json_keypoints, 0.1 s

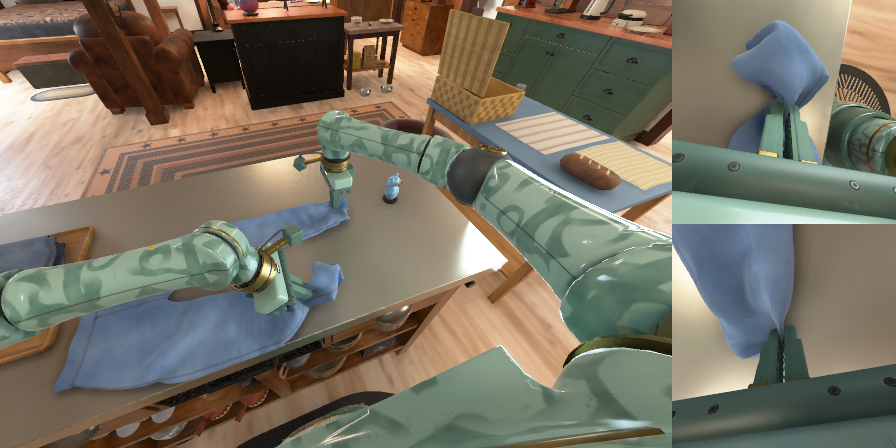R 589 -192 943, 1 2 -100, 100 -1 1, 4. L 355 -43 959, -1 -51 -86, -100 1 0, 5. Base. Head -20 49. Camera 129 -27 1409, 62 -23 -75, -34 -94 0
{"right": {"points": [588.0, -194.1, 1062.9, 576.9, -192.1, 942.8, 600.9, -192.4, 943.0]}, "left": {"points": [355.7, 18.5, 1062.6, 342.6, -42.5, 959.3, 367.2, -42.8, 959.3]}, "base": [0.0, 0.0, 0.000], "head": [-0.352, 0.851]}

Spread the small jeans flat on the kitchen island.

{"right": {"points": [588.0, -194.3, 1062.8, 578.9, -192.4, 942.7, 598.9, -192.6, 942.9]}, "left": {"points": [356.0, 20.6, 1057.2, 345.0, -32.6, 949.7, 365.0, -32.8, 949.7]}, "base": [0.1, -0.2, 0.000], "head": [-0.353, 0.848]}
